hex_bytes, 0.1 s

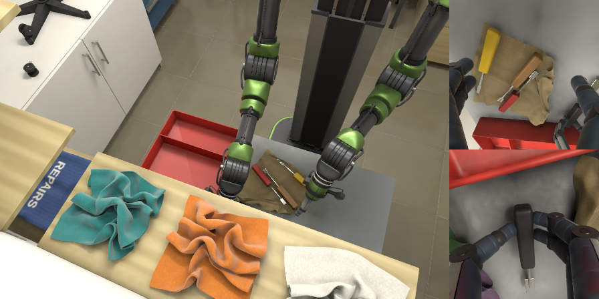R -74 1148 371, 0 100 0, 50 0 86, 16, tips 0 -16 144, 12 17 146, -12 16 146. L 190 1074 405, -13 98 15, -47 7 -88, 118, tips 0 68 146, 12 -67 147, -12 -67 147. Base. Camera 1183, -7 88 48, 100 8 0

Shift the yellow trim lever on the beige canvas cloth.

7FC80481C800800800FE4800800800800800800800800800800800800800800800113800800800800800800800800800800800800
